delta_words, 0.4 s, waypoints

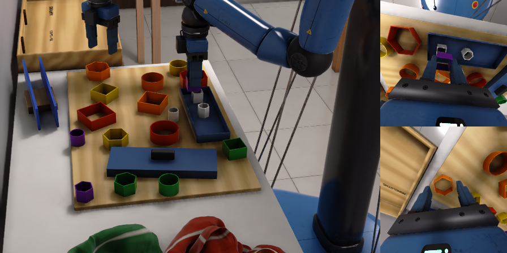R -230 727 1571, 0 100 0, 83 -1 -56, 61. L 22 738 1407, -1 100 -1, 16 -1 -99, 34. Base. Camera 1550, 1 53 85, 100 -2 0

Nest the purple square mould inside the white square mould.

R left 11 away 5 ccw 2 L right 11 down 4 away 10 tipaway 1 ccw 2 close 2 B500500500
